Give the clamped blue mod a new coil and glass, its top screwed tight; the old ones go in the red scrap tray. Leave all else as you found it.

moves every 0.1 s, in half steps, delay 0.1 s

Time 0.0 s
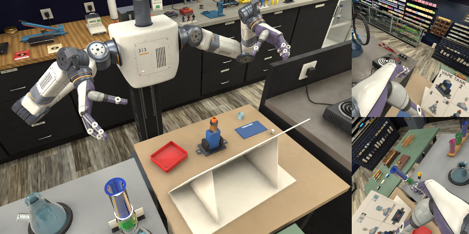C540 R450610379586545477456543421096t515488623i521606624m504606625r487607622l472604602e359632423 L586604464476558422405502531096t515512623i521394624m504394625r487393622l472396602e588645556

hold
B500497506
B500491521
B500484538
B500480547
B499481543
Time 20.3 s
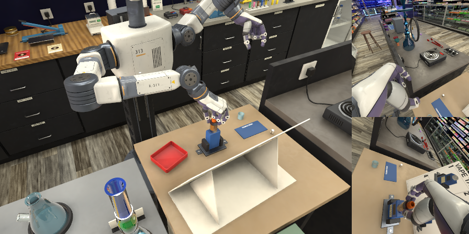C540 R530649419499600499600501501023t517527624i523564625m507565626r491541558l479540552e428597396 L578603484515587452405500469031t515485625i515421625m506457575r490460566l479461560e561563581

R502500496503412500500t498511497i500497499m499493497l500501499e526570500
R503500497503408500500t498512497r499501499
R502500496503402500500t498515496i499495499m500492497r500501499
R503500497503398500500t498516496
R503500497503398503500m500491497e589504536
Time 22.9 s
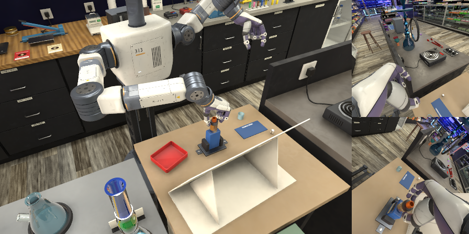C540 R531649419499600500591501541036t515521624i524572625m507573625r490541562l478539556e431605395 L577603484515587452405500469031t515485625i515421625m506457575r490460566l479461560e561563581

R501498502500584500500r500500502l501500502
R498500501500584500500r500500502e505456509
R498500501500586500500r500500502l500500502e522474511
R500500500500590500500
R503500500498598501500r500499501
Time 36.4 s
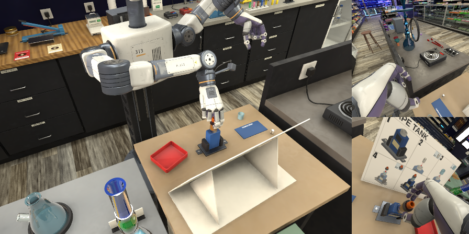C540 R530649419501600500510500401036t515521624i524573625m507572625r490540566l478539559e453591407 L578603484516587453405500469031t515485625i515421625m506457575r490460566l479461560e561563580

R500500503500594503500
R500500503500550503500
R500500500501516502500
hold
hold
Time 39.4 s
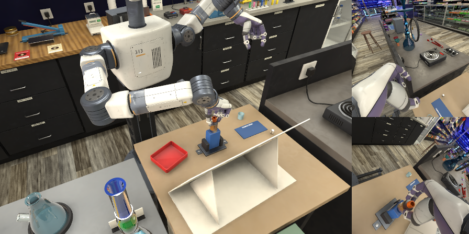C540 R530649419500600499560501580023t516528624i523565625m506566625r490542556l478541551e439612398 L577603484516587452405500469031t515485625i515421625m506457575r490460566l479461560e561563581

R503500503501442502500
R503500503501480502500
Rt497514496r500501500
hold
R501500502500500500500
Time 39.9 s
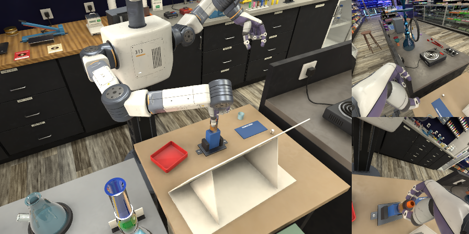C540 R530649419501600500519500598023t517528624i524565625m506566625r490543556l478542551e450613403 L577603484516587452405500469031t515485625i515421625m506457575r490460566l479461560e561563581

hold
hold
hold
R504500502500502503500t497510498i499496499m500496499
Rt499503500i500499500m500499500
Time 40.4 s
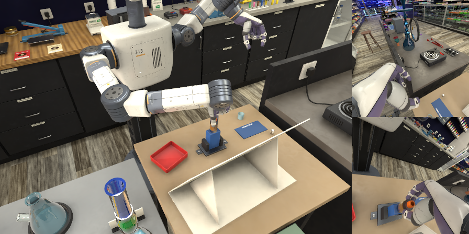C540 R530649419501600500519499598023t516528624i524565625m506566625r490543556l478542551e450613403 L577603484516587452405500469031t515485625i515421625m506457575r490460566l479461560e561563581

R503500503500502503500t500499500i500501500m500501500
R503500503500506503500t500497500i500503500m500503500
R501500502500522503500t500496500i500505500m500505500
R501500502498542501500m500504500
R498500501498572501500i500502500e434498469
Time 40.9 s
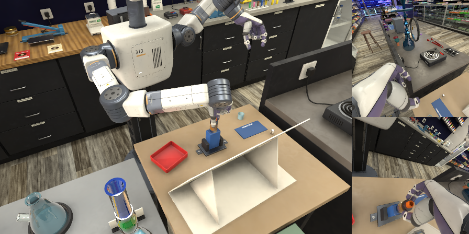C540 R531649419500600500530500595031t516523624i524569625m506570625r490543556l478542551e449613402 L578603484515587452405500469031t515485625i515421625m506457575r490460566l479461560e561563581

R497500500500598500500
R497500500502604499500m500501500r500499501l500500501
R498498501500598497500t499499500i500501500r500498503l501498503e430452480
R501500502500594500500m500501500r500499503l501497504
R501500502500590500500r500498506l500499504
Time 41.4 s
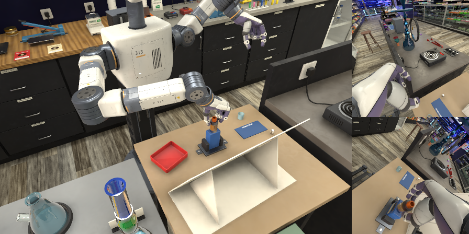C540 R530648419500600500591501542034t516522624i524571625m506572625r490542558l478541553e431609395 L577603484515587452405500469031t515485625i515421625m506457575r490460566l479461560e561564581

R501500502500588500500i500501500r500500504l500499502
R500498500499586498500r500499503l500500502e503434510
R500500500499586498500r500500502
R500500500500590500500r500500502l501500502
R501502502500602500500r500500502e560466526
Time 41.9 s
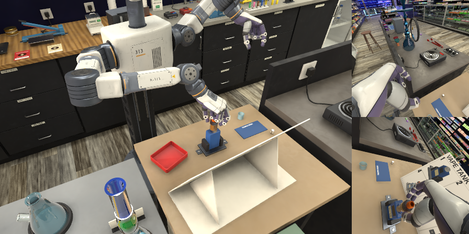C540 R530649419500600500594500466035t515522624i524572625m506572625r490541563l478540557e429593397 L577603484516587452405500469031t515485625i515421625m506457575r490460566l479461560e561563581

R503500500500610500500r500500502l500500502
R501500502500614500500e591474545
R500500500498616501500r500500501l500500501
R500500500500616503500e594496555
R500500503500616503500
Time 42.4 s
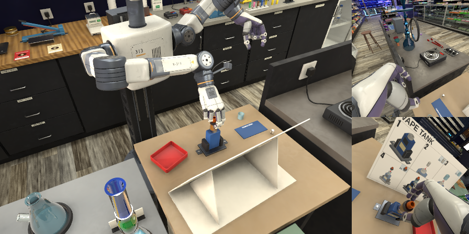C540 R531649419501600500523500403035t515522624i524572625m506572625r490541566l478540559e448587406 L578603484516587452405500469031t515485625i515421625m506457575r490460566l479461560e561563580

R500500503500616503500
R500500503500596503500
R500502503501556502500
hold
hold
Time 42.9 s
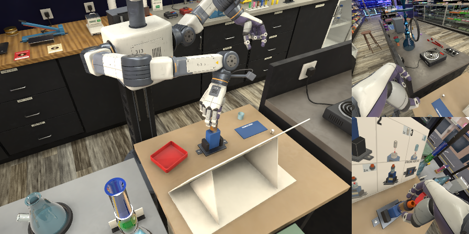C540 R531649419500600500449500414035t515522624i524572625m506572625r490541566l478540559e465591416 L578603484515587452405500469031t515485625i515421625m506457575r490460566l479461560e561563581

hold
R500500500
hold
R499500498
hold
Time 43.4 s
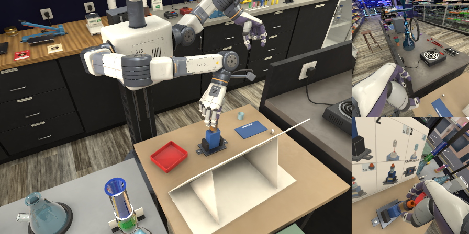C540 R531649419500600500449500414035t515522624i524572625m506572625r490541566l478540559e466592417 L578603484515587452405500469031t515485625i515421625m506457575r490460566l479461560e561563581

hold
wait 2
Rt500505500i500496500m500495500
R502498499500498500500
Rt500505500i500496500m500495500
R500500500500494500500t499505500i500496500m500496500
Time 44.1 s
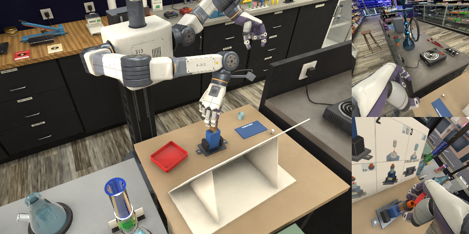C540 R530649419500600500450500413029t516525625i524569625m506568625r490541566l478540559e465591416 L578603484515587452405500469031t515485625i515421625m506457575r490460566l479461560e561563581

R500500500500482500500t499500500i500496500
R500500500500464500500t500503499i499500500m500498499
R500500500500432500500t500509497i499498499m500496498r500500499l501500499e458466477
R500500500500404500500t501515496i499496499m500494497r500500497l501500497e437458467
R500498500500388500500t501516496i500494499m500493498
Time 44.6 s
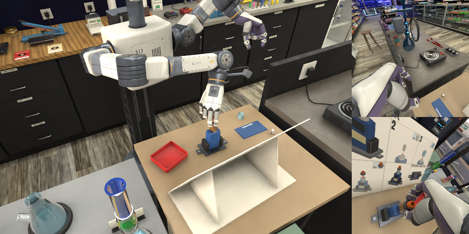C540 R531649419500600500475500403025t515527624i523567625m506566625r490541566l479540559e461588414 L578603484515587452405500469031t515485625i515421625m506457575r490460566l479461560e561564581

R499498498500386500500m500493498r500500497
R500500497502386499500i500494498m500492497r500500497l500500498
R500500497502386499500l500500498
R500500497502392499500r500500497l500501498
R502498499502396499500e431532469
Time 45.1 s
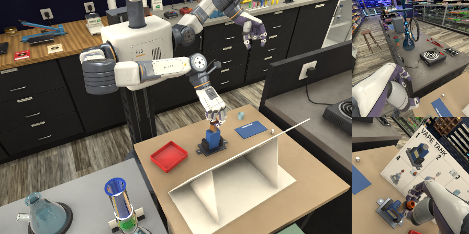C540 R530649419499600500569500428023t516528624i524565625m506566625r490540561l479540555e439588401 L577603484515587452405500469031t515485625i515421625m506457575r490460566l479461560e561564581

R502498499502404499500r500501497l500501498
R502498499502408499500
R503496497502414499500
R503496497502416499500i499495499r500501498l500501498
R503496497502416499500e515570496
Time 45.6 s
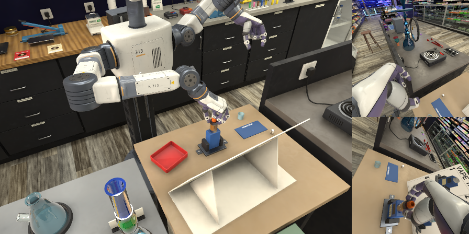C540 R530648419499600499600501506023t516527624i524565625m506565625r490541558l478541552e427598395 L577603484515587452405500469031t515485625i515421625m506457575r490460566l479461560e561564581

R503496497503410500500
R503496497503402500500m500493498r499501499
R503498500501394502500
R501498502501388502500
R500496503501398502500
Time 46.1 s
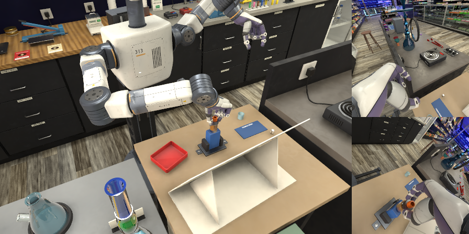C540 R530648418500600499562501578023t516528624i524565625m507566625r490542556l478542551e438611397 L578603484516587452405500469031t515485625i515421625m506457575r490460566l479461560e561563581

R500498503503438500500e560494529
R500500503501478502500
Rt500514496
Rt500510497i499497499m499494498
hold
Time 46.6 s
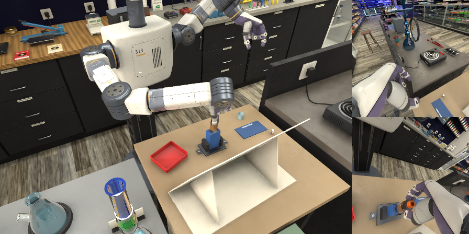C540 R531647419500600500519500598023t516528624i524566625m507566625r490543556l478542551e451611403 L578603484516587452405500469031t515485625i515421625m506457575r490460566l479461560e561563581

hold
R500490500m500494498 L490510485503506500500
R500478500 L477522465504516499500
R499468498 L462534443507526499500
R499462498 L453542430507532499500
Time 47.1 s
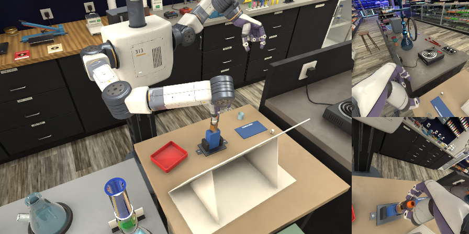C540 R531645419500600500519500598023t516528624i523566625m506566625r490543556l478542551e451610403 L575605481513587453403501474031t515485625i515421625m506457575r490460566l479461560e561561578

R477464493497506497500 L447548422506536501500
R445472486495516491500 L447548422506538501500
R414474477494522487500e376496449 L444548422506538501500
R399474474495526484500t500511498i499495499e360496454 L442546419503538500500e517492419
R392472472495528484500t500513497m500493497e351500466 L443548420501538502500e533514417
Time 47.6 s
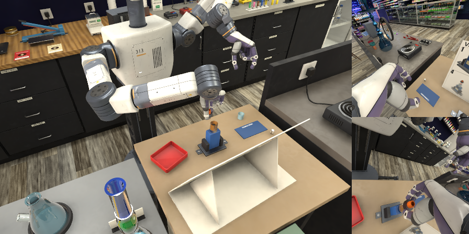C540 R521637416505600496528502596023t516528624i523566625m506566625r490543556l478542551e437608397 L562617462499590457400502505031t515485625i515421625m506457575r490460566l479461560e562552560

R395474475495528484500e353504481 L447548422500538503500e543532416
R397474475496526483500e356506494 L450550422500538503500e541540417
R396472474498526481500e356506507 L448550421498538501500e538546417
R395472472498526481500t499510497i500496499m500494498e356506519 L447548422497538503500e537554418
R395472472496526480500 L448544424494536502500e529550425
